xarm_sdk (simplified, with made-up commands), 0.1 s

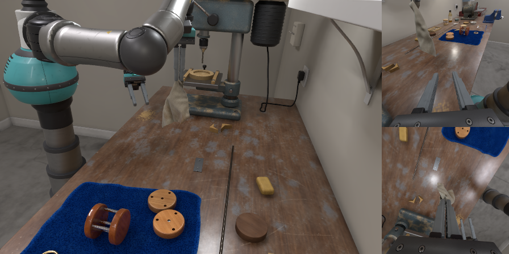R 327 -273 246, 0 2 -100, -89 45 1, 2. L 289 -61 95, -17 -86 -47, -98 19 1, 35. Camera -61 -915 466, 50 73 -46, 84 -55 4
right.set_servo_cartesian([327.0, -273.3, 246.4, 179.6, 1.3, -116.6])
right.set_gripper_position(24)
left.set_servo_cartesian([289.0, -60.8, 95.2, 178.6, -61.7, -99.4])
left.set_gripper_position(372)

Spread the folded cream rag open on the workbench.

right.set_servo_cartesian([328.2, -273.2, 246.6, 179.4, 0.6, -134.6])
right.set_gripper_position(37)
left.set_servo_cartesian([289.1, -60.9, 95.2, 178.5, -61.7, -99.4])
